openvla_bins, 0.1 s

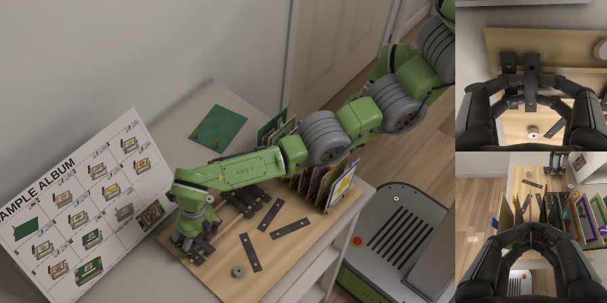R 274 -8 1348, -50 82 27, -72 -57 40, 0, tips 19 -5 145, 18 6 146, -18 6 145, -18 -5 145. L -76 221 1353, 1 60 80, 70 -58 42, 16, tips 18 16 130, 18 -16 130, -18 -16 130, -18 17 130. Base. Camera 1236, -1 -59 -80

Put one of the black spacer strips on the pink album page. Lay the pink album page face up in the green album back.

128 125 123 128 128 128 0 128 128 128 128 128 128 128 128 128 128 128 128 129 125 124 128 128 128 3 128 128 128 128 128 128 128 128 128 128 128 128 128 128 128
